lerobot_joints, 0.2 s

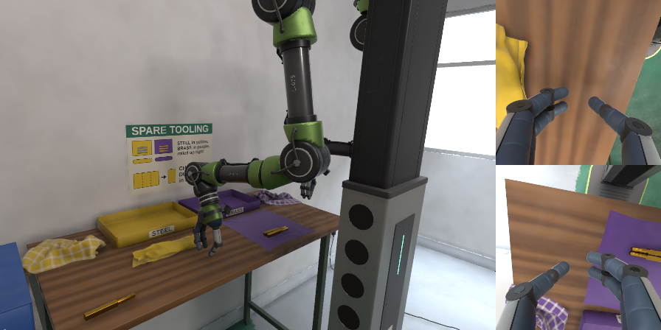R joints -10 -27 116 -40 -86 -93, 303 -251 963, 0 0 -100, -26 97 0, 25, tips 0 -21 145, 12 20 146, -12 20 147. L joints 17 -18 100 -10 -113 -16, 276 298 896, 12 3 -99, -99 -3 -12, 28, tips 0 23 145, 12 -22 146, -12 -22 147. Torso joints 839. Base. Camera -430 777 1344, 73 -66 -21, -66 -75 4
{"right_j1.pos": -10.4, "right_j2.pos": -26.6, "right_j3.pos": 115.9, "right_j4.pos": -39.7, "right_j5.pos": -86.2, "right_j6.pos": -93.0, "right_grip.pos": 20, "right_thumb_x.pos": 0.0, "right_thumb_y.pos": -21.5, "right_thumb_z.pos": 145.4, "right_index_x.pos": 11.5, "right_index_y.pos": 20.2, "right_index_z.pos": 146.4, "right_middle_x.pos": -11.5, "right_middle_y.pos": 20.4, "right_middle_z.pos": 146.7, "left_j1.pos": 17.0, "left_j2.pos": -18.4, "left_j3.pos": 100.0, "left_j4.pos": -10.0, "left_j5.pos": -113.3, "left_j6.pos": -15.7, "left_grip.pos": 22, "left_thumb_x.pos": 0.0, "left_thumb_y.pos": 22.8, "left_thumb_z.pos": 145.4, "left_index_x.pos": 11.5, "left_index_y.pos": -21.9, "left_index_z.pos": 146.4, "left_middle_x.pos": -11.5, "left_middle_y.pos": -21.8, "left_middle_z.pos": 146.8, "t1.pos": 839.0, "forward.pos": 0.0, "left.pos": 0.0, "turn_left.pos": 0.0}

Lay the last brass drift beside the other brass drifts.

{"right_j1.pos": -10.4, "right_j2.pos": -26.6, "right_j3.pos": 115.9, "right_j4.pos": -39.8, "right_j5.pos": -86.2, "right_j6.pos": -93.0, "right_grip.pos": 19, "right_thumb_x.pos": 0.0, "right_thumb_y.pos": -21.2, "right_thumb_z.pos": 145.4, "right_index_x.pos": 11.5, "right_index_y.pos": 20.0, "right_index_z.pos": 146.5, "right_middle_x.pos": -11.5, "right_middle_y.pos": 20.3, "right_middle_z.pos": 146.8, "left_j1.pos": 29.0, "left_j2.pos": -13.7, "left_j3.pos": 95.4, "left_j4.pos": -18.7, "left_j5.pos": -112.5, "left_j6.pos": -27.9, "left_grip.pos": 22, "left_thumb_x.pos": 0.0, "left_thumb_y.pos": 22.9, "left_thumb_z.pos": 145.3, "left_index_x.pos": 11.5, "left_index_y.pos": -21.5, "left_index_z.pos": 146.3, "left_middle_x.pos": -11.5, "left_middle_y.pos": -21.9, "left_middle_z.pos": 146.7, "t1.pos": 839.0, "forward.pos": 0.0, "left.pos": -0.1, "turn_left.pos": 0.0}
